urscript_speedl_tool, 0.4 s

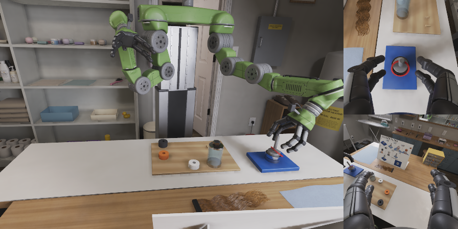R -141 57 739, 37 45 -81, -86 -15 -48, 126, tips 18 -74 147, 18 74 147, -18 74 147, -18 -74 147. L 436 368 650, -57 82 -6, -13 -2 99, 69, tips 18 43 147, 18 -43 147, -18 -43 146, -18 43 146. Base. Camera 468, 1 38 93, 100 -3 0

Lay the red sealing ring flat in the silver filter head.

speedl(in_tool([0.000, 0.000, 0.000, 0.00, 0.00, 0.00]), a=5) # right
rq_move(0) # right
set_thumb([0.000, 0.000, 0.000]) # right
set_index([0.000, 0.000, 0.000]) # right
set_middle([0.000, 0.000, 0.000]) # right
set_ring([0.000, 0.000, 0.000]) # right
speedl(in_tool([-0.020, -0.002, 0.060, 0.00, 0.00, 0.00]), a=5) # left
rq_move(114) # left
set_thumb([0.000, 0.000, 0.000]) # left
set_index([0.000, 0.000, 0.000]) # left
set_middle([0.000, 0.000, 0.000]) # left
set_ring([0.000, 0.000, 0.000]) # left
set_base([0.000, 0.000, 0.000])
